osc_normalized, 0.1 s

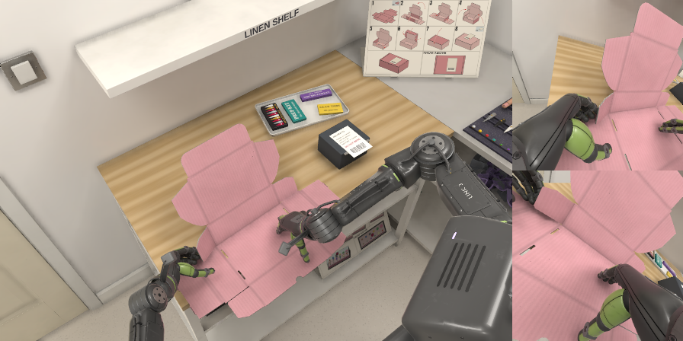R 478 -44 800, -4 0 -100, 100 -1 -4, 96, tips 15 -12 123, 21 104 125, 4 106 125, -13 107 122, -28 104 102. L 561 189 829, -13 -80 -59, -98 0 21, 58, tips 15 -11 124, 21 -85 125, 4 -83 125, -13 -83 122, -28 -86 109. Base. Camera 3 340 1846, 55 -33 -77, -57 -82 -6

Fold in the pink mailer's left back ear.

[-0.002, 0.000, 0.001, 0.000, 0.000, 0.000, -1.00, 0.000, 0.000, 0.000, 0.000, 0.000, 0.000, 0.000, 0.000, 0.000, 0.000, 0.000, 0.000, 0.000, 0.000, 0.000, -0.055, -0.053, 0.018, 0.077, -0.004, -0.072, -0.18, 0.000, 0.000, 0.000, 0.000, 0.000, 0.000, 0.000, 0.000, 0.000, 0.000, 0.000, 0.000, 0.000, 0.000, 0.000, 0.000, 0.000, 0.000]
